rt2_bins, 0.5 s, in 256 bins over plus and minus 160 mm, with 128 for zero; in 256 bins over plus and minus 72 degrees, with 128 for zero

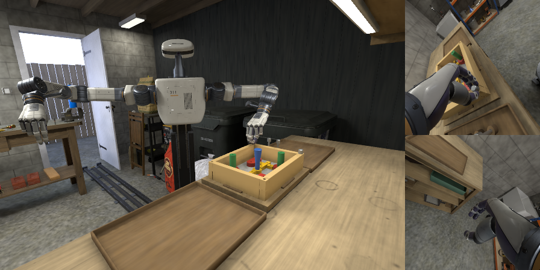R 469 -560 202, -1 0 -100, 94 34 -1, 38, tips 15 20 125, 24 73 125, 7 73 125, -10 40 66, -22 39 60. L 428 315 112, 4 0 -100, -57 82 -2, 10, tips 15 -32 124, 24 -58 125, 6 -57 125, -10 -43 56, -22 -41 51. Base. Camera 1307 -77 384, -96 15 -24, 17 99 -4

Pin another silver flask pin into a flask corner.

0 128 128 128 128 128 128 153 128 128 128 128 128 128 128 128 128 128 128 128 128 128 128 127 128 137 128 128 128 143 128 146 129 129 110 129 128 111 129 128 131 131 128 130 130 128 128 128
